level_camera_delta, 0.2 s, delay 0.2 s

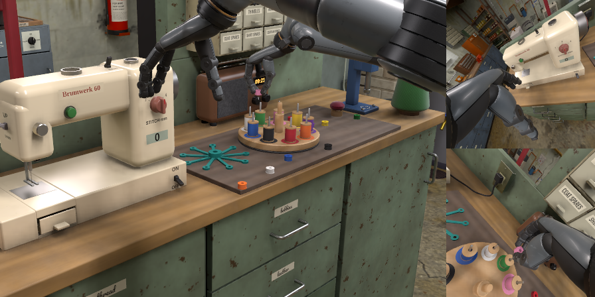R 104 395 1595, -2 100 3, -86 -3 52, 12, tips 17 33 123, 25 61 124, 6 62 124, -14 42 57. L -62 242 965, 0 100 0, 95 0 -31, 96, tips 17 13 122, 29 -106 123, 6 -107 125, -18 -107 121. Camera 538, 0 34 94, 100 -1 0

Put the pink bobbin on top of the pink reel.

R558518523500502500488t501510497i500495498m500495498r500499500 L500500500500500500500
